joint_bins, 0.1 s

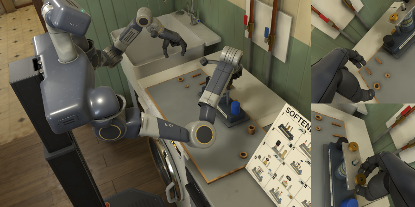R joints 15 69 -45 66 61 -82 -20, 615 -46 1027, 0 0 -100, 59 81 0, 24, tips 15 28 124, 24 67 126, 6 66 125, -10 41 66, -21 39 59. L joints 53 63 -49 105 56 -97 13, 506 252 1065, 0 0 -100, -97 26 0, 60, tips 15 -9 124, 24 -84 125, 7 -85 126, -10 -40 66, -21 -40 59. Torso joints 590. Base. Camera 44 -940 1839, 20 74 -64, 92 -37 -15

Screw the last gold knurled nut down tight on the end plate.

126 126 123 140 101 123 178 24 129 132 127 128 127 128 128 126 128 128 128 127 128 128 127 128 128 128 128 128 128 128 160 128 128 128 128 128 128 128 128 128 128 128 128 128 128 128 128 128 128 128
